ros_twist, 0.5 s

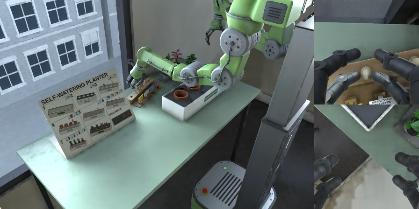R 489 -348 1035, 0 -1 -100, 71 71 -1, 77, tips 18 -46 147, 18 47 147, -18 47 147, -18 -47 147. L 681 209 893, 42 0 -91, 0 -100 0, 17, tips 18 17 147, 18 -16 146, -18 -16 146, -18 16 146. Base. Camera -309 1069 1744, 54 -58 -61, -73 -68 0

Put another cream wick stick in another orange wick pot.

right_twist: {linear: {x: 0.000, y: 0.000, z: 0.000}, angular: {x: 0.00, y: 0.00, z: 0.00}}
right_gripper: {position: 0.077}
right_thumb: {thumb_x: 0.000, thumb_y: 0.000, thumb_z: 0.000}
right_index: {index_x: 0.000, index_y: 0.000, index_z: 0.000}
right_middle: {middle_x: 0.000, middle_y: 0.000, middle_z: 0.000}
right_ring: {ring_x: 0.000, ring_y: 0.000, ring_z: 0.000}
left_twist: {linear: {x: 0.000, y: -0.001, z: -0.009}, angular: {x: 0.00, y: 0.00, z: 0.00}}
left_gripper: {position: 0.010}
left_thumb: {thumb_x: 0.000, thumb_y: -0.010, thumb_z: 0.000}
left_index: {index_x: 0.000, index_y: 0.010, index_z: 0.000}
left_middle: {middle_x: 0.000, middle_y: 0.011, middle_z: 0.000}
left_ring: {ring_x: 0.000, ring_y: -0.010, ring_z: 0.000}
cmd_vel: {linear: {x: 0.000, y: 0.000}, angular: {z: 0.000}}
